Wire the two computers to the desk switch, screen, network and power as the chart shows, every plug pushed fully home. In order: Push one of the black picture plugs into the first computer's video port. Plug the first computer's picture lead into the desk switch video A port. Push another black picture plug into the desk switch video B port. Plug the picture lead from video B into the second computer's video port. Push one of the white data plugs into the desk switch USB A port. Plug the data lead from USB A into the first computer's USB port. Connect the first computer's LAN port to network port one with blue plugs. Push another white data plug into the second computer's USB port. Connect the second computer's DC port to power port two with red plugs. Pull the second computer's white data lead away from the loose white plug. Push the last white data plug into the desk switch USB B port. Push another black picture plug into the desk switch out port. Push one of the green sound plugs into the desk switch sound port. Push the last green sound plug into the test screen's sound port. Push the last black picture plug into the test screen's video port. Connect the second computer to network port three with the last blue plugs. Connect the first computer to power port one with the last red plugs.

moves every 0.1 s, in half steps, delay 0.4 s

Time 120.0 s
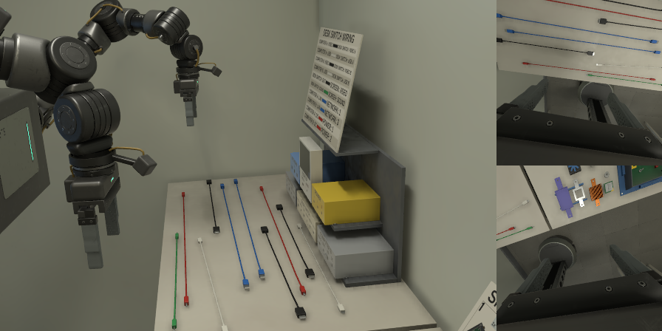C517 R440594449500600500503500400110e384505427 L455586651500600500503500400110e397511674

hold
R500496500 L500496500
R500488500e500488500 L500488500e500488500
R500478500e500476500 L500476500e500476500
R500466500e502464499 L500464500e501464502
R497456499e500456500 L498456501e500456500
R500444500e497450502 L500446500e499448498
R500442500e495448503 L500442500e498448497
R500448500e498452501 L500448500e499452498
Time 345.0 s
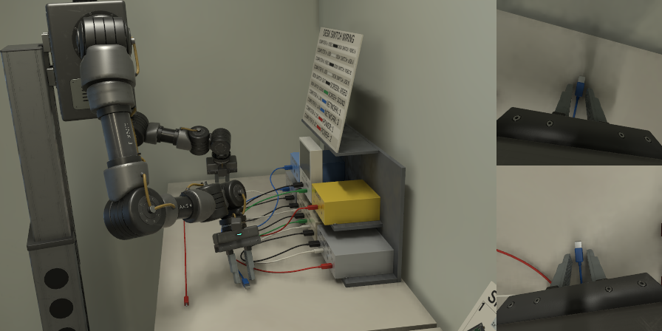C517 R492670555516590461408500461028e437605515 L468670739495590542599500512025e395604714

hold
R498502501500500500500 L500500500
R497502499
hold
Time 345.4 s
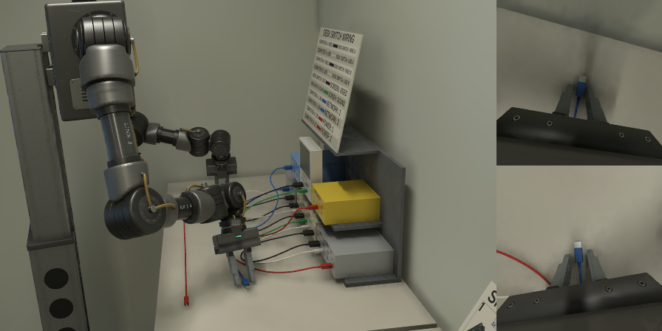C517 R491671555516590461408500461028e438605515 L468670739495590542599500512025e395604714

R497500499 L502498499
R496488505 L501486494
R495472511 L502470489
R494462519 L501462480
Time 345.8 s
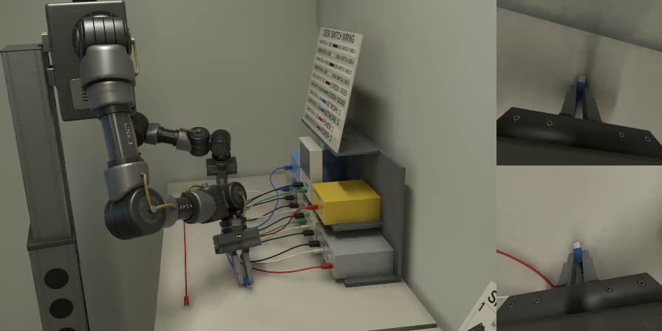C517 R492671555516591461408500462012e438605515 L468670739495591542599500512013e395605713

R489460527 L502460472
R485460535 L504462463
R485462535 L505464465
R490476524 L505476475
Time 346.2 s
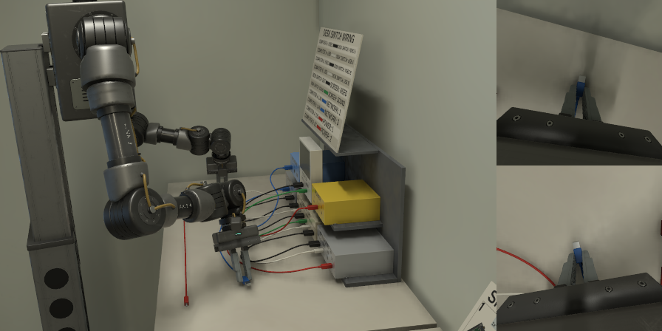C517 R491668556516591461408500462012e437605516 L468668738495591542599500512013e394605714

hold
L501498497
hold
hold
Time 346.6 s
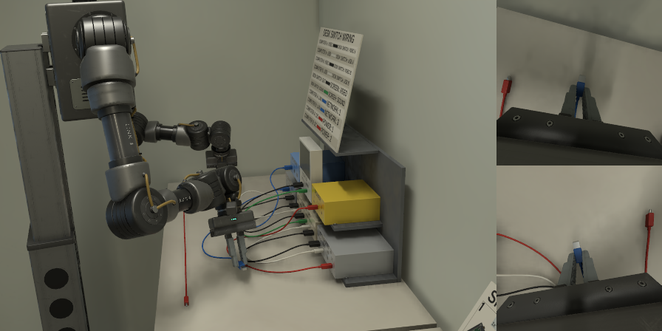C517 R489661562516591461408500461012e438606518 L469660732495591542599500512013e394604714

R509482489500484500500 L500484493500510500500
R520464479500470500500 L501466487500522500500
R525452473500460500500 L500454483500532500500
R522452472500460500500e482488466 L501450480500534500500e476504497
R524452471499460498500e478488469 L502448479500536500500e478504493
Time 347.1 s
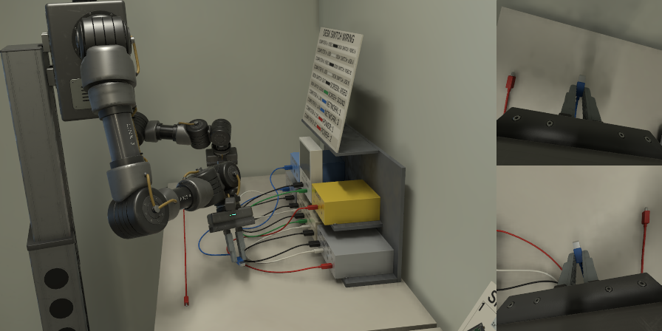C517 R488659563516591461408500462012e439606519 L469659731495591542599500512013e395604714

R525454473500460500500e476490473 L502446479500538500500e480506489
R530454477500460500500e475492478 L501444477500540500500e480508485
R534454479500460500500e473500492 L503444476500540500500
R542452483499460498500 L503444473500540500500
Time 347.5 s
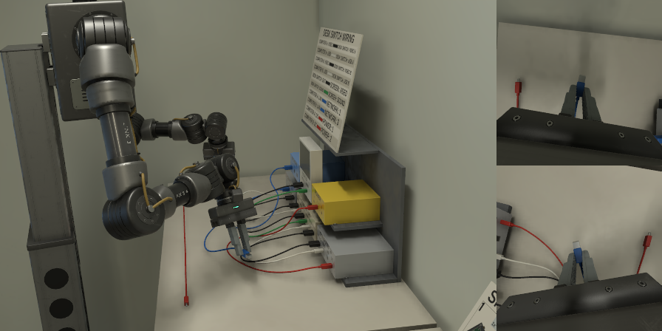C517 R492651559525591466419500441012e437604512 L469651727503591542600500493013e391605714

R550452492499460498500 L503448473500538500500
R562456501499460498500 L502456472500538500500
R569462508500460500500 L503464466500538500500
R567484517500460500500 L505474458502540499500
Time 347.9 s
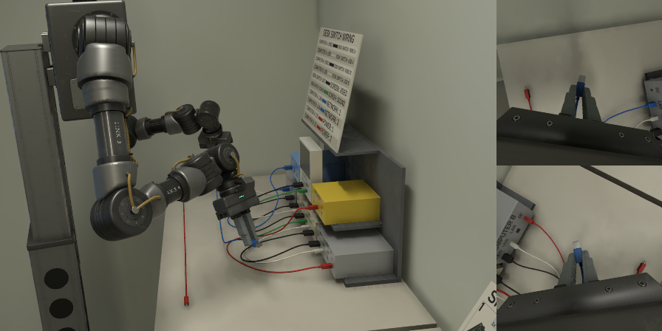C517 R498642554533591474438500421012e431603509 L470640723514591540594500467013e387606711

R560510527499460498500 L508482451502540499500
R548544535499460498500 L507490444500540500500
R540568540499460498500 L507496439500540500500
R533584545500460500500 L507500437500540500500
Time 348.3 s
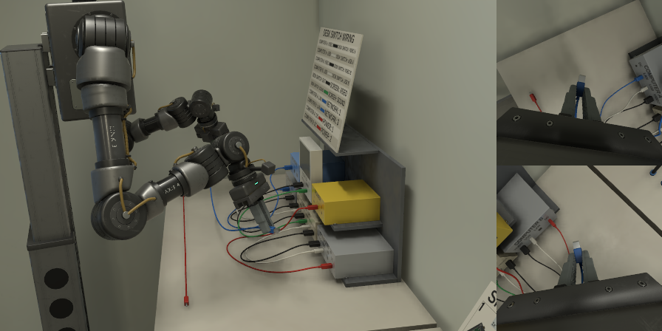C517 R509634554539591484462500408012e429607518 L470631717524591534582500443013e385609704

R531586544499462498500 L506500438500540500500
R534580539500470500500 L507502439500538500500
R540574533500476500500 L506500438500540500500
R546560521500486500500 L508500438500540500500
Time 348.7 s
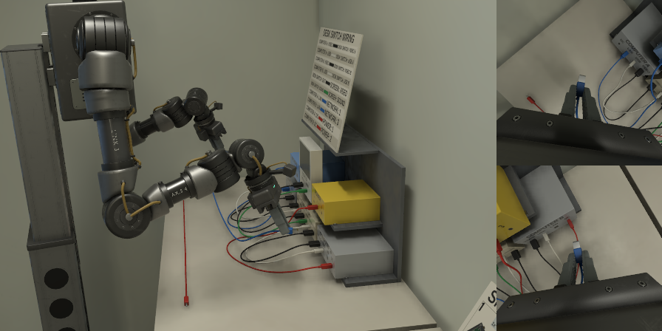C517 R520640560542591495488500401012e428612534 L472628706533591527564500423013e384611696

R548548513 L507500437500540500500
R547530504 L507500439500538500500
R538518506 L504500446500534500500
R522506504 L502500467500522500500
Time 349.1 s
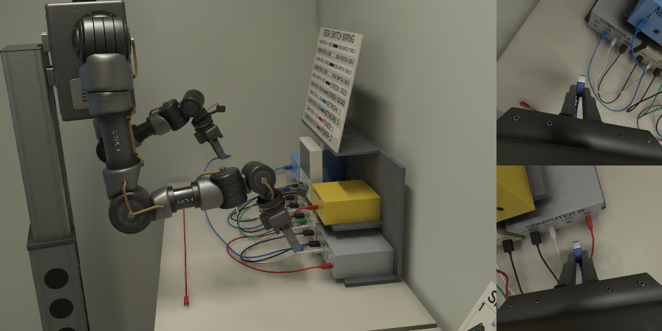C517 R527656567542591504509500400012e429613546 L473628694539590518541500409013e382613688

R509502503
hold
L500500500
hold
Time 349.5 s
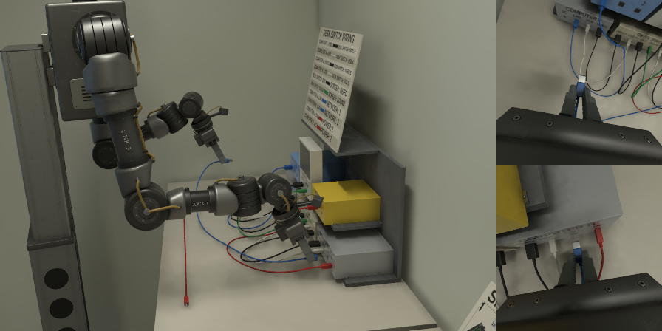C517 R535663569542591505511500401012e437612547 L475629683542591507516500401013e382614676

R500502500
R506502501
R511502502
R514500503
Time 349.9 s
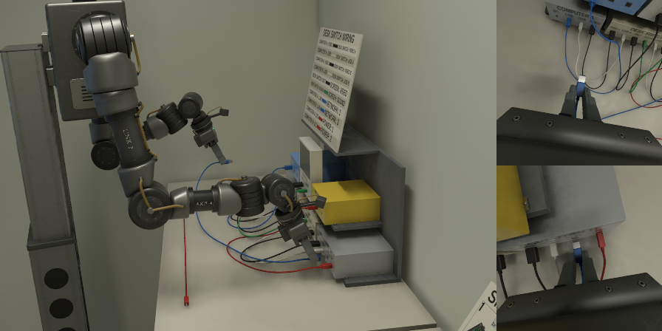C517 R537663569542591505511500401012e439612548 L475629681542590505512500401013e382614674

R517500503
R521500502
R526500502
R529500504
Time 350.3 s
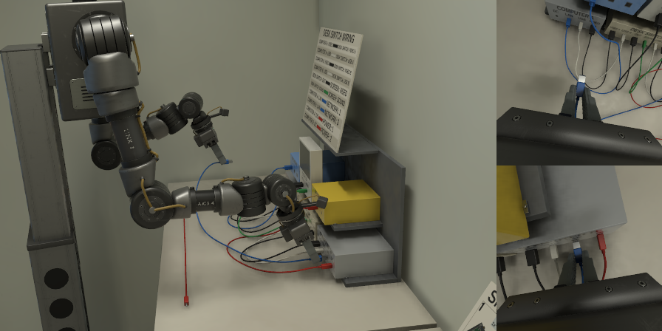C517 R538664570542591505511500401012e440612548 L475629681542590505512500401013e382614674

R528500502
R526502502
R516500501
R510500500
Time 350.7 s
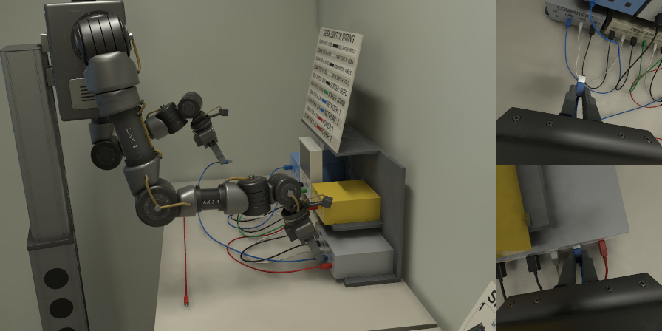C517 R541664570541591505512500401012e443611549 L474628681542590505512500401013e382614674

R507500500
R506500501
hold
hold
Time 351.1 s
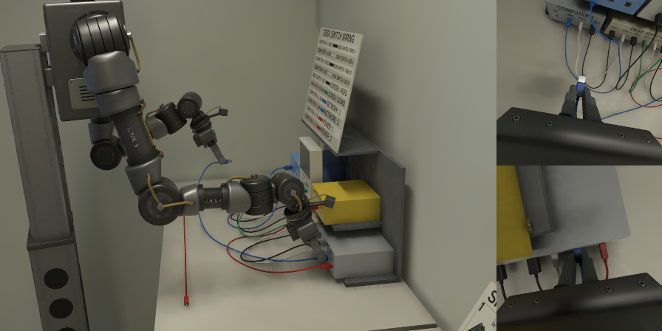C517 R542664570540591504512500401012e445611549 L474628681542590505512500401013e382614674

R506500501501500497512 L486524507
R503500501 L471548518
L455566523
L452568526
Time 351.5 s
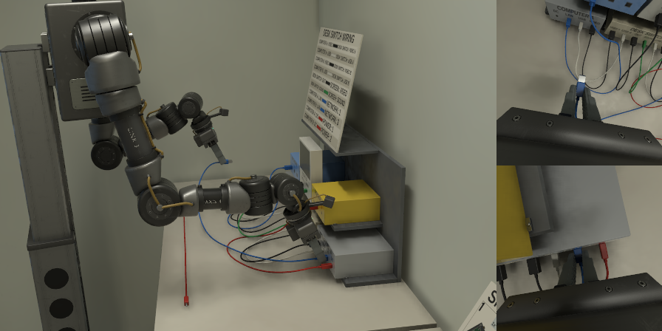C517 R542664570541591504511500401012e444611549 L475628681542590505512500401013e382614674

R497500499 L449570525500500500500
R494498499 L452568526
R482488498 L470546516
R466474497 L497514507
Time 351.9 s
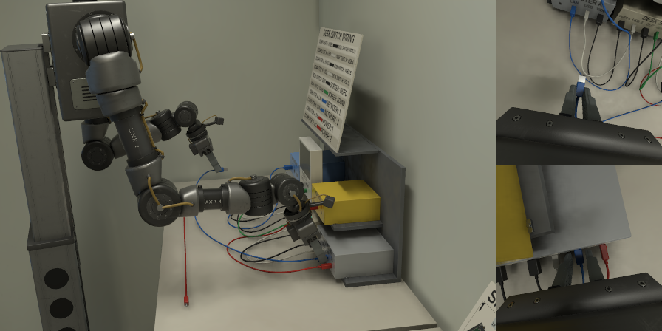C517 R542664570542591505511500401024e444611549 L469638684542591505512500401013e374613673

R451462495 L532470490
R445454494 L559440476
R446442496 L581430466
R451434495 L591440459
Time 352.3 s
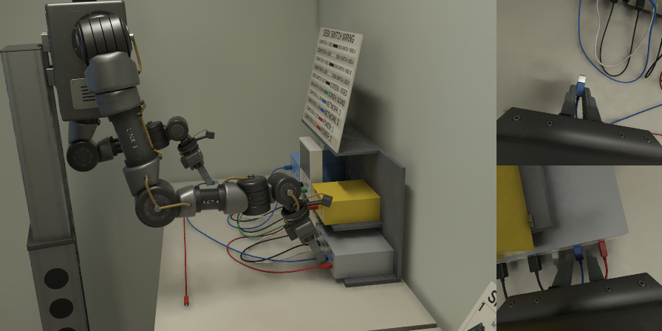C517 R540662570542591505511500401024e442611548 L461649688542591505512500401013e364612665

R457428493 L599450454
R464428493 L601458452
R468430495 L601466452
R472434498e491500533 L600474455
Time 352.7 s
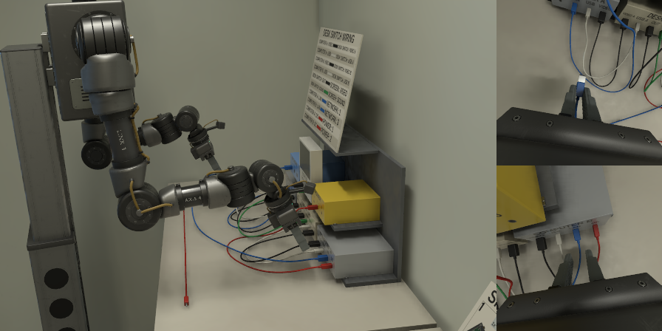C517 R529652569542590505511500401024e433613547 L473638683542590506512500401013e374613677

R473440497e495500532 L599486456
R479446498e499500527 L597498457
R486466497e501500512 L590512465
Re501498504 L582522475
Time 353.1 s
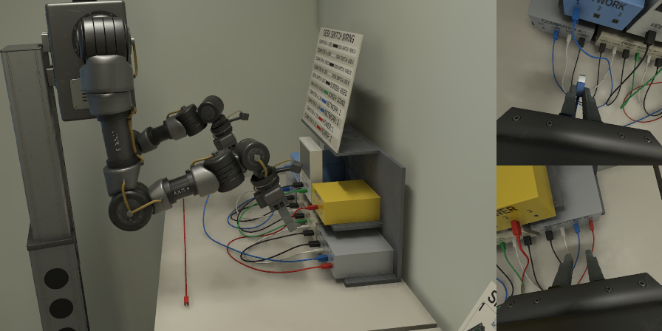C517 R522638568542590505512500401024e427613551 L493631674542591506512501401013e397612682

L568532490
L557534497
L547528504
L538518506
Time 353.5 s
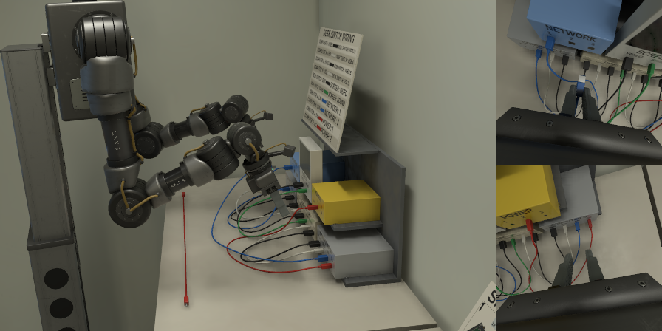C517 R518629567542590505511500401024e426613556 L512631667542591506512501401013e416607681

L522508504
L508504502
hold
hold
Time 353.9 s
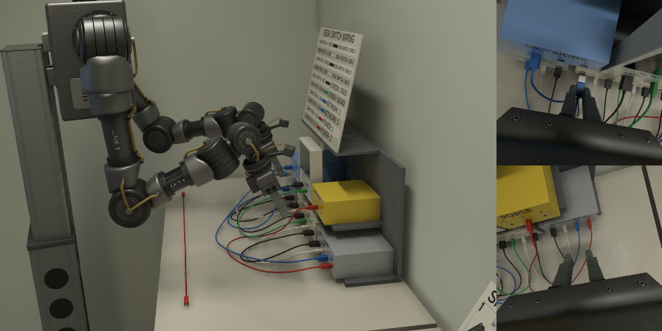C517 R518629567542591505511500401024e426613556 L523637667542591505512500401013e425602681

hold
L500502500
L502504499
L504504499
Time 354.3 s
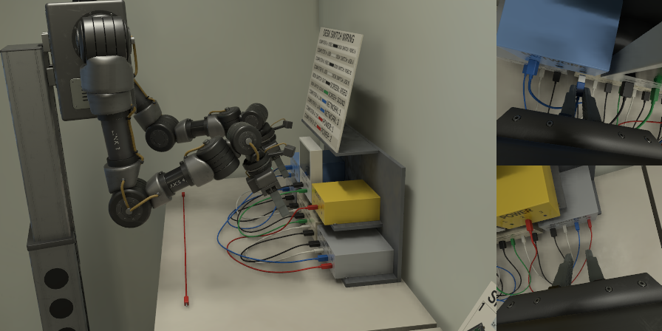C517 R518629567542591505511500401024e426613556 L525638667542591505512500401013e427601680

L507502500
L510500500
L516498501
L521500502
L524500503
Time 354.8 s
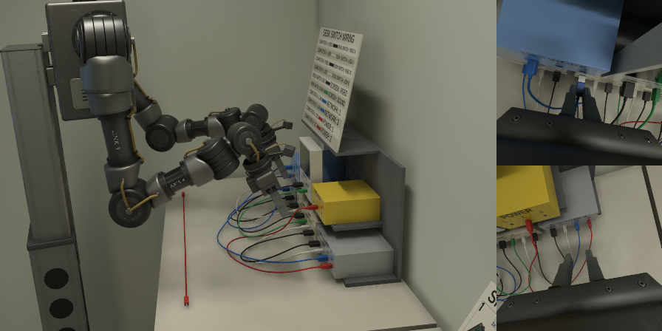C517 R518629567542591505511500401024e426613556 L525638667542591505512500401013e427601681

L527500503
L528500502
R503502501 L527500503
hold
